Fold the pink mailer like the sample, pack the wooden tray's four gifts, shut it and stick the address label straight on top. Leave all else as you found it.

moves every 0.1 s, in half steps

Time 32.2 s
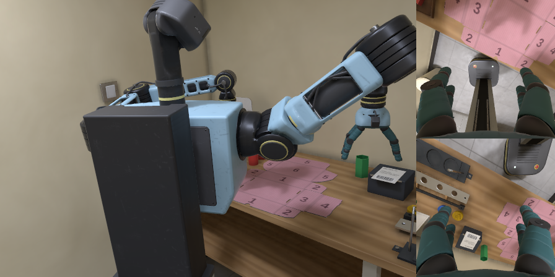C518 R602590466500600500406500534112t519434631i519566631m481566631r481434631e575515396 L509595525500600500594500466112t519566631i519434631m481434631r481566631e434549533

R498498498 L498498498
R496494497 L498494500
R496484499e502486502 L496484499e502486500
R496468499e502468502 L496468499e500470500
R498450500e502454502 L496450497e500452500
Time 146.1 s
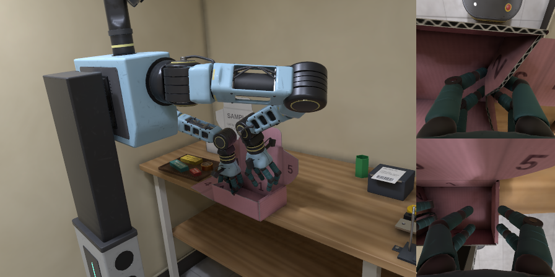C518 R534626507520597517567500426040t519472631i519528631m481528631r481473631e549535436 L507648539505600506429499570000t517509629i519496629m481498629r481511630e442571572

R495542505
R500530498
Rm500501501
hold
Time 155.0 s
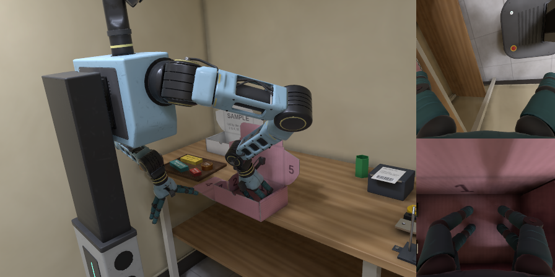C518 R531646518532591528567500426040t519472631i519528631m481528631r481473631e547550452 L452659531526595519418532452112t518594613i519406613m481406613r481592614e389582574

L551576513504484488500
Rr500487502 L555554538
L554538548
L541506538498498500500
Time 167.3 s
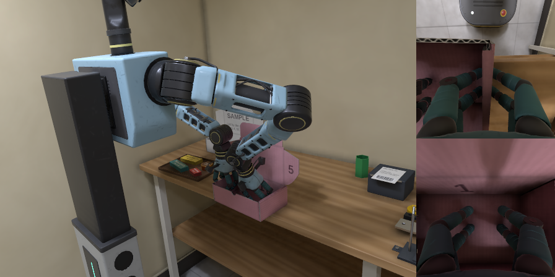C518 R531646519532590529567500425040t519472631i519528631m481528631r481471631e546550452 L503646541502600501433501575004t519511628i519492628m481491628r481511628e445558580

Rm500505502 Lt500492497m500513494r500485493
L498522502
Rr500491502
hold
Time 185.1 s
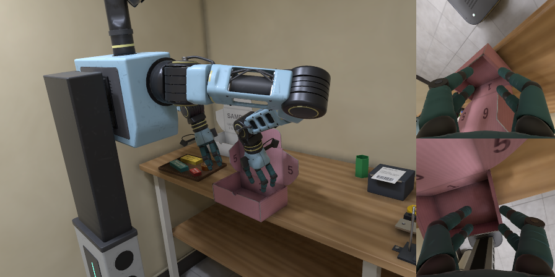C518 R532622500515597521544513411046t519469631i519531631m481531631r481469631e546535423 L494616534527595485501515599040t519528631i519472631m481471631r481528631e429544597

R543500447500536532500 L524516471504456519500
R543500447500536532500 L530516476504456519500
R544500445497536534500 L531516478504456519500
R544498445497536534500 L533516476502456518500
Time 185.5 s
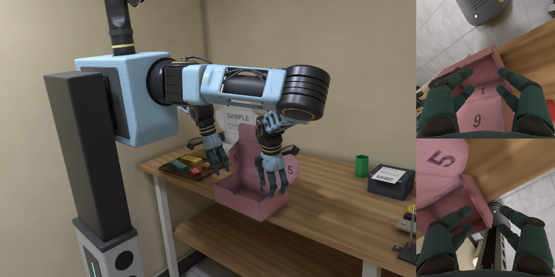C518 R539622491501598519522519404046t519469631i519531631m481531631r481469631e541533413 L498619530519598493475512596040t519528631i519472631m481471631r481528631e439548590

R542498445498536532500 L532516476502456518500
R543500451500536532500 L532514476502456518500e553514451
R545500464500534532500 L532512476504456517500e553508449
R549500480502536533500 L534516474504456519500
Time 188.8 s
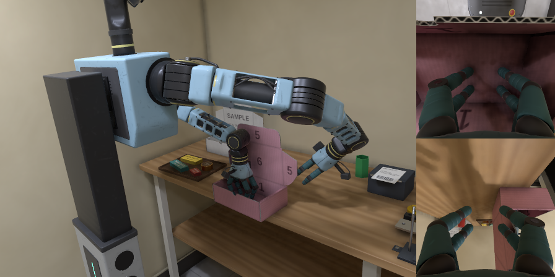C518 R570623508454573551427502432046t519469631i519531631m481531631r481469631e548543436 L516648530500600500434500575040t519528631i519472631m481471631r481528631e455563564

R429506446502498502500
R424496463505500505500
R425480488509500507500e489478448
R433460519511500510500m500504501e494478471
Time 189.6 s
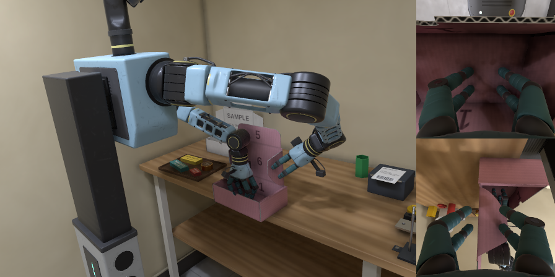C518 R551614510449565556427503431046t519469631i519531631m481533632r481469631e546538424 L516648530500600500434500575040t519528631i519472631m481472631r481528631e455563564

R489490521
hold
Li500498502m500501501
Rm500499500
Rm500498500
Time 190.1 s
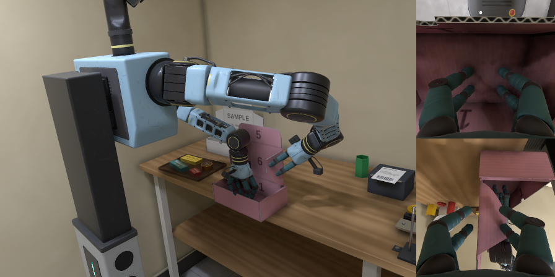C518 R550614512449564557427503432046t519469631i519531631m481535631r481469631e546538424 L517648529500600500434500575040t519528631i519473631m481472631r481528631e455563564

R497500508t500504501i500495500m500495500r500505500
R492500517
R488500527t500505500i500495500m500495500r500505500
R486500530t500506500i500495500m500501500r500505500 Li500497501
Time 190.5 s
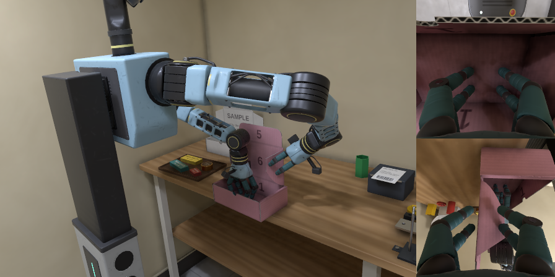C518 R549614514449564557427503432038t519473631i519527631m481531631r481473631e546538425 L517648529501600500434500575040t519528631i519473631m481472631r481528631e455563564

R488500529t500506500i500495500m500501500r500505500
R491500523t500505500i500495500r500505500 Lt499499501
R494500515t500505500i500495500r500505500
R497500510t500506500i500495500r500505500
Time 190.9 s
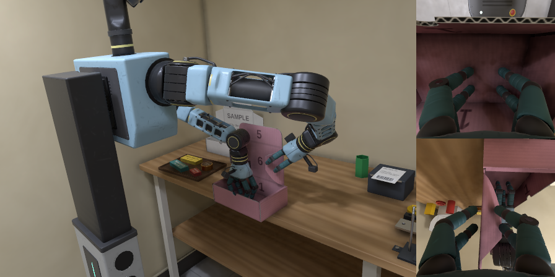C518 R548614517449564557427503432026t519480631i519521631m481532631r481478631e547539428 L516648530501600500434500575040t518528631i519472631m481472632r481528631e455563564

Rt500505500i500495500r500505500 Lm500500499
Rt500505500i500495500r500505500
Rt500506500i500495500r500505500 Lt500499501
Rt500505500i500499500r500505500 Li500497500
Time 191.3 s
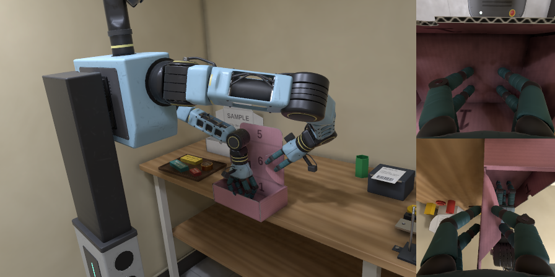C518 R548613518449564557427503432015t519486631i519517631m481533631r481484631e547539428 L516648530500600500433500575040t518528631i519472631m481472631r481528631e455563564

Rt500501499i500498499m500498500r500502499
Rt500507496i500486494m500486497r500511495
Rt500513493i500475488m500474493r500521490 Lt500500501i500497501
Rt500518491i500471484m500470490r500526486
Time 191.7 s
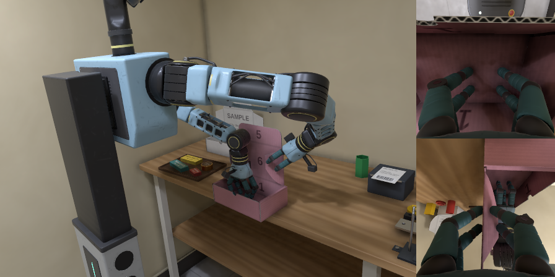C518 R547614518449564557427502432005t519491629i519512630m481522629r481490629e547539428 L516648530500600501434499575040t518527631i519471631m481472631r481528631e455563563

Rt500514493i500475487r500521489 Lm500500501
R502498498t500513494i500475486m500488495r500518490 Lt500501501i500498501r500501500
Ri500475487
Rm500488495
Ri500475486m500487495r500517491
Lt500501501
Li500498501
Lt500502501
L496518501m500499500
L497506504
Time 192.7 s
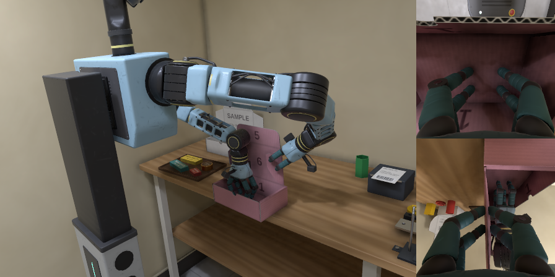C518 R547614518449564557427502432000t519494628i519510630m481514628r481494628e547539428 L516648530500600501434500575040t519528631i519472631m481473631r481528631e455563564

L497490504
L487458492i500499501
Rt500512494m500486493 L475420476e496464544
L465388463500500502500t500500499i500501500e500452544
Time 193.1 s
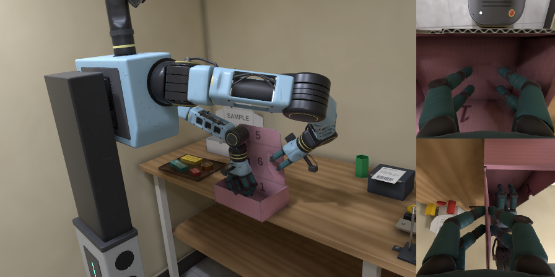C518 R548614518449564557427502432000t519494628i519510630m481514627r481494628e547539428 L516643529501600501434500575043t519529632i519470632m481472631r481528631e454561567

L457374460t500499499i500502499e503448541
L440380470501500492500
Rt500507497i500482491m500494497r500509496 L419394487505500476500
Ri500483491 L398418510509504463500
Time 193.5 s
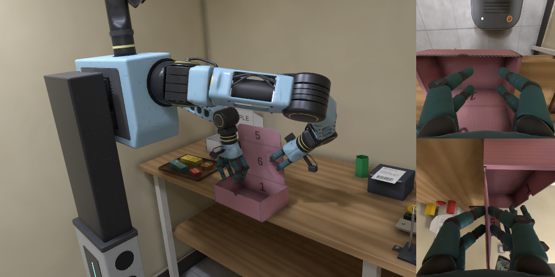C518 R548614518449564557427502432000t519494629i519510630m481514627r481494629e547539428 L507624523506600502434503575040t519528631i519472631m481472631r481528631e452553577

R497500504t500509497i500480490m500491496r500512495 L389434527510510457500
R510498515t500511495i500478488m500488494r500515492 L400454541507524467500
R527498528t500513494i500475486m500485493r500517491 L423468550505536480500
R541500542 L448482556505544497500
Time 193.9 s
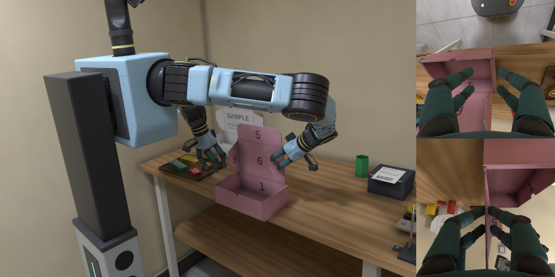C518 R550614520449564557427502432000t519494629i519509630m481514627r481495629e548539430 L492614529527596504443512582040t519528631i519472631m481472631r481528631e438547591

R548500549500502500500t500507497i500482491m500493497r500509496 L466492556505546505500
R546500549i500483492r500508496 L474496555507546509500e455458532
R541498542t500509495i500481489m500490495r500511494 L475496549507544509500
R527498528500502498500t500509496i500482491m500492497r500510495 L481496536503532506500
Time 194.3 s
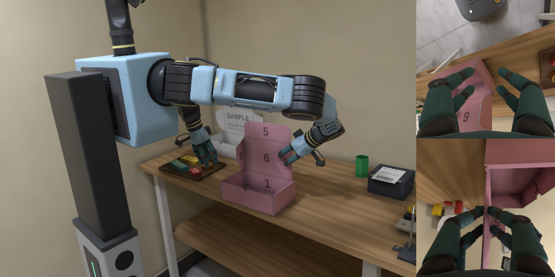C518 R558614528448564557427502432000t519493630i519509630m481514627r481494629e549541440 L487613538524597500466508594040t519528631i519472631m481472631r481528631e430541597

Rt500511495i500480489m500489496r500513493 L487498518
Rt500509496i500483492m500492497r500510495
Rt500508496i500484492m500493497r500509495
hold
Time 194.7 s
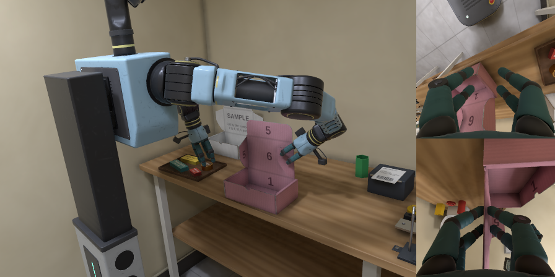C518 R560614530449564557426502432000t519493630i519509630m481514627r481494629e549542442 L486613541523597499474507596040t519528631i519472631m481472631r481528631e427539599

R498500500r500509496
hold
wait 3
R496500499 L494500499502500500500
hold
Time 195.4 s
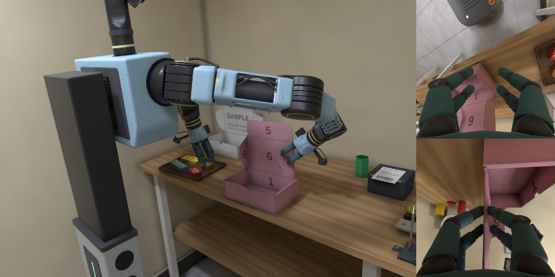C518 R560614530449564557426502432000t519493629i519509629m481514627r481494629e549542442 L486613540522597499473507596040t519528631i519472631m481472631r481528631e427539599

hold
hold
R494500497500496500500t500507497i500487494r500508496 L490498517502514502500
R493500495500494500500t500502499i500495498m500498499r500503499 L483496534501530504500
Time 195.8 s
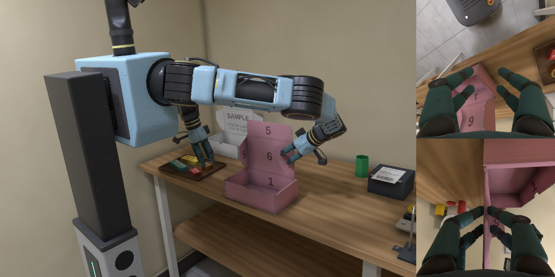C518 R560614529449564557427502432000t519493629i519509629m481514627r481494629e549542442 L485613541522598500475506597040t519528631i519472631m481472631r481528631e427539599

R493500493500492500500t500499500i500501500m500501500r500499500 L477496547503540506500
R493500493500490500500t500497500i500503500m500503500r500497500 L475494553505544509500
R493500493500488500500t500495500i500505500m500505500r500495500 L473496553505546509500
R491500493500488500500t500479501i500519501m500521503r500478501 L475494553505546509500
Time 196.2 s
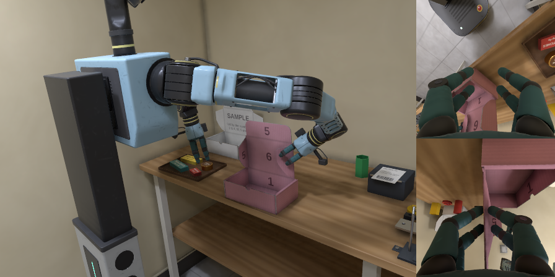C518 R559614528446564554430502428007t519489630i519512630m481518627r481490630e549542443 L481613549517598497498503600040t519528631i519472631m481472631r481528631e420535602

R487500488t500467500i500530501m500538502r500462499 L475496551505546509500
R484498482t500464500i500534501m500547499r500455498 L475496551505546509500
R492498471t500478500m500540496r500473499 L473496551505546509500
R505496460m500513499r500490500 L475494551507546507500e469478506
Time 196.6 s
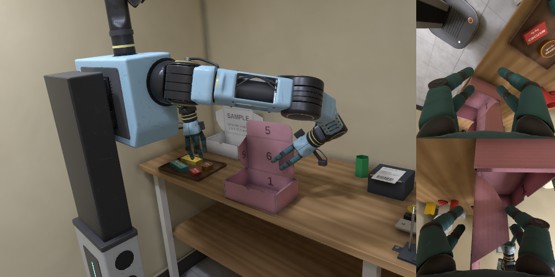C518 R557614526444564553433502426076t519452631i519544632m481562629r481450630e549542441 L477612558511599495525502597040t519528631i519472631m481472631r481528631e413531603

R531494450m500494501r500500501e500492486 L475496551507546507500e473478506
R550490444m500485503r500502501 L475496551507546509500
R561486434498498498500m500487502 L475496553505546509500
R556482427495496489500 L475496553505546509500
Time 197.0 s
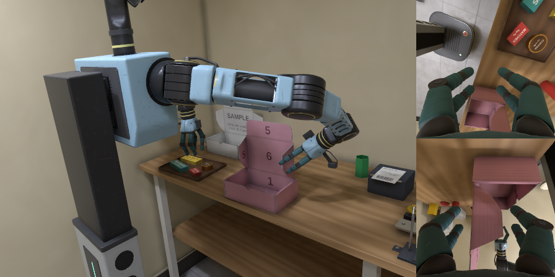C518 R564613517444565552433502426084t519450631i519550631m481554631r481450631e549541438 L473611566506600496549500587040t519528631i519472631m481472631r481528631e408528604

R531478423491490479500 L475496551505544509500
R502474424486486468500m500498500 L476496543505540507500
R484472427483482461500 L482496530503528505500
R477472432483482459500
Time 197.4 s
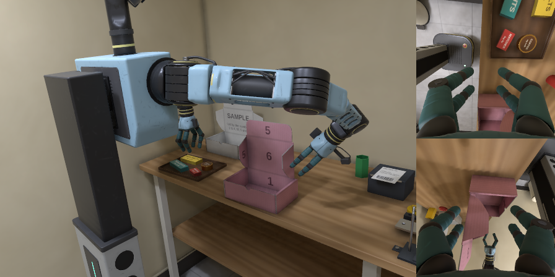C518 R567609504452576545438507421084t519450631i519550631m481551631r481450631e547535428 L470611574501600498568501573040t519528631i519472631m481472631r481528631e404527604

R466480439481482461500
R457488446479482463500
R442498454477482465500
R433504459474482466500
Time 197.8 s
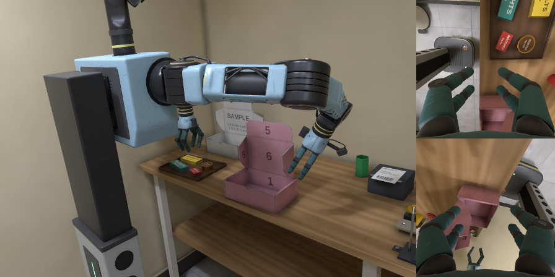C518 R562608494467589531449510415084t519450631i519550631m481550631r481450631e543530416 L469611575501600498569501572040t519528631i519472631m481472631r481528631e404527604

R424508462474482466500
R424508462474482466500
R425508460474482466500
R427508460474482466500
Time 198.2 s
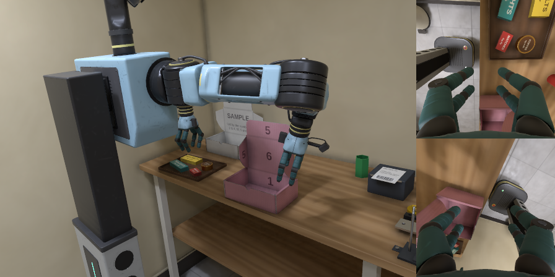C518 R550609487483597514459506409084t519450631i519550631m481550631r481450631e540529410 L469611575501600498569501572040t519528631i519472631m481472631r481528631e404527604

R430508462474484468500
R438508467478486471500
R457504478485490480500
hold
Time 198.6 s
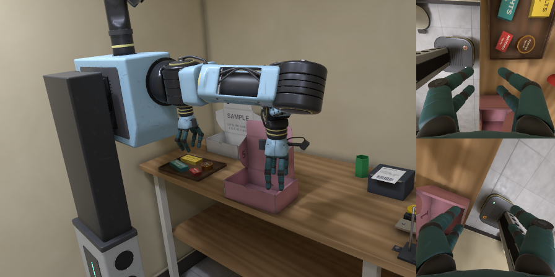C518 R540611482499600501468501405084t519450631i519550631m481550631r481450631e539530409 L469611575501600498569501572040t519528631i519472631m481472631r481528631e404527604

hold
hold
hold
hold
hold
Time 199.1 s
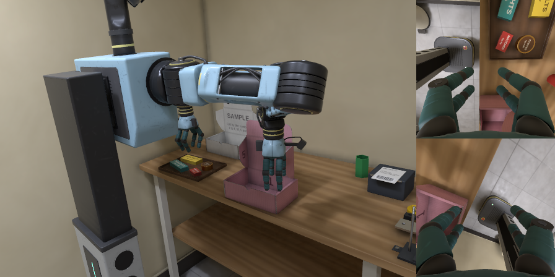C518 R539611481500600500469500405084t519450631i519550631m481550631r481450631e539530409 L469611575501600498569501572040t519528631i519472631m481472631r481528631e404527604

B502500495
B508500481
B516499463
B522498450
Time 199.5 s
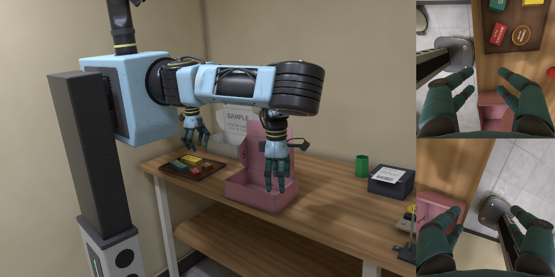C518 R542610476501600500462500408084t519450631i519550631m481550631r481450631e538530406 L479611574501600498574501567040t519528631i519472631m481472631r481528631e413527607

B522498450
B518499461
B509500479
hold
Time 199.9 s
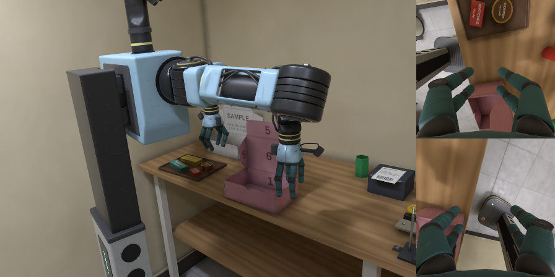C518 R548611469500600500453500412084t519450631i519550631m481550631r481450631e535530398 L494611573500600498580501559040t519528631i519472631m481472631r481528631e433527613

hold
hold
hold
hold
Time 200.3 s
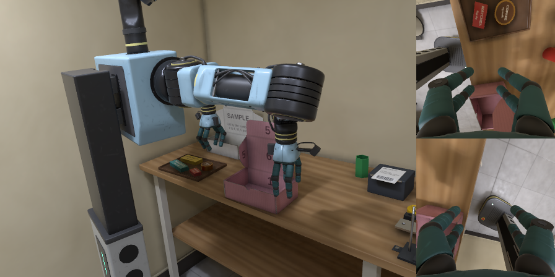C518 R546611469500600500453500412084t519450631i519550631m481550631r481450631e534530398 L492611573501600498580501560040t519528631i519472631m481472631r481528631e433527612

hold
hold
hold
hold
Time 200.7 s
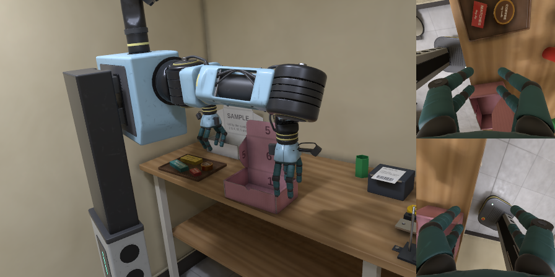C518 R546611469500600500453500412084t519450631i519550631m481550631r481450631e534530398 L493611573500600498580501560040t519528631i519472631m481472631r481528631e433527612

hold
hold
hold
L487506522500498500500t500504500i500496500m500497500r500503500
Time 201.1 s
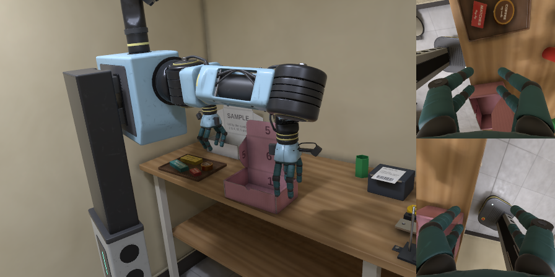C518 R546611469500600500453500412084t519450631i519550631m481550631r481450631e535530398 L493611573500600498580501560040t519528631i519472631m481472631r481528631e433527612

L473512547500496500500t500511500i500489500m500489500r500511500
L457520581500494500500m500490500r500510500
L446526604502492500500
L440530617502490500500
